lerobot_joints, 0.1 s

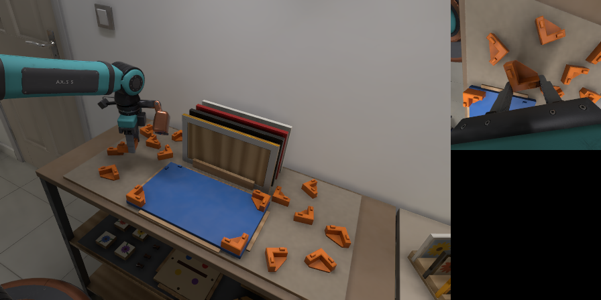R joints 9 -5 112 0 74 54, 585 -82 101, 0 0 -100, 89 45 0, 53. Camera -10 -648 645, 76 31 -57, 42 -90 8
{"j1.pos": 8.9, "j2.pos": -5.4, "j3.pos": 111.6, "j4.pos": 0.0, "j5.pos": 73.5, "j6.pos": 54.1, "grip.pos": 48}

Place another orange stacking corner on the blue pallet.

{"j1.pos": 9.2, "j2.pos": -6.6, "j3.pos": 111.2, "j4.pos": 0.0, "j5.pos": 75.2, "j6.pos": 41.3, "grip.pos": 39}
